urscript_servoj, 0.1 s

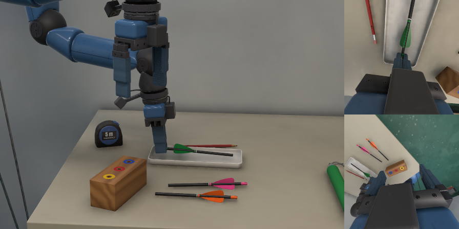R joints -21 51 52 0 -103 21, 663 7 284, 0 0 -100, 0 -100 0, 94. L joints 9 5 81 -3 -80 23, 484 291 30, 10 7 -99, 52 -85 0, 6. Torso joints 804. Camera 1335 -779 558, -58 76 -31, 79 61 1
servoj([-0.3649, 0.8986, 0.9032, -0.0001, -1.8020, 0.3648]) # right
rq_move(0) # right
servoj([0.1564, 0.0955, 1.4083, -0.0505, -1.3939, 0.3972]) # left
rq_move(239) # left
set_torso([0.804])

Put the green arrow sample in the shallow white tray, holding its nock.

servoj([-0.3650, 0.8976, 0.9054, -0.0001, -1.8031, 0.3649]) # right
servoj([0.1557, 0.0958, 1.3846, -0.0508, -1.3686, 0.3990]) # left
rq_move(255) # left
